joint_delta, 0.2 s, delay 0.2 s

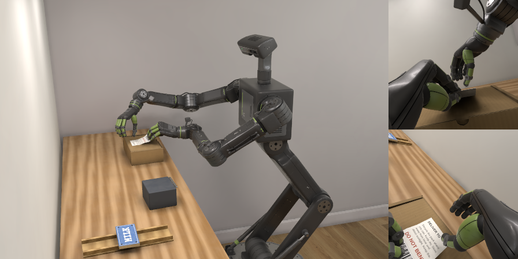R joints 65 36 -45 66 89 -62 -19, 644 -190 115, 4 36 -93, 78 57 25, 46, tips 15 16 124, 21 77 125, 4 77 126, -12 78 122, -27 81 109. L joints 56 -5 -87 85 -38 -80 111, 539 -182 105, 78 -35 -51, -60 -22 -77, 0, tips 15 -40 124, 21 -49 125, 4 -52 125, -12 -50 121, -27 -49 109. Torso joints 417. Base. Camera 766 1898 840, -20 -93 -32, -98 22 -2

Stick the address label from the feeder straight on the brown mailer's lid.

R471489492524479532519501t500500500i500500500m500500500r500500499l500500500 L502499500502508497499500t501489496i499507498m501503498r500500500l500500500 T499 B500500500
